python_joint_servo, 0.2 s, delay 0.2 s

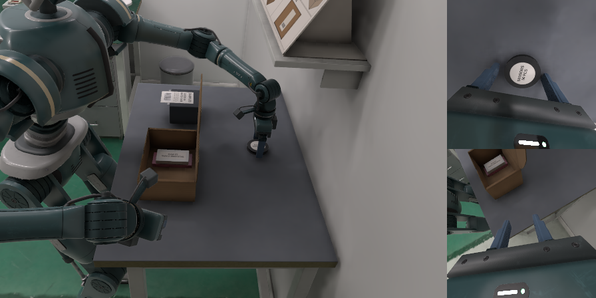R joints 36 90 -41 113 -52 67 -71, 367 -300 992, 7 67 -74, 99 -10 0, 46. L joints 71 33 -82 70 -104 83 -130, 555 217 838, 0 0 -100, -21 98 0, 89. Torso joints 399. Base. Camera 566 -784 1605, -10 77 -63, 98 19 8
right.servo_j([0.627, 1.569, -0.723, 1.972, -0.909, 1.171, -1.242])
right.gripper.move(0.046)
left.servo_j([1.241, 0.575, -1.429, 1.230, -1.818, 1.444, -2.275])
left.gripper.move(0.089)
torso.move(0.399)
base.move(0.000, 0.000, 0.000)

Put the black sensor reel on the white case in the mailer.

left.servo_j([1.235, 0.571, -1.431, 1.222, -1.820, 1.437, -2.275])
left.gripper.move(0.084)
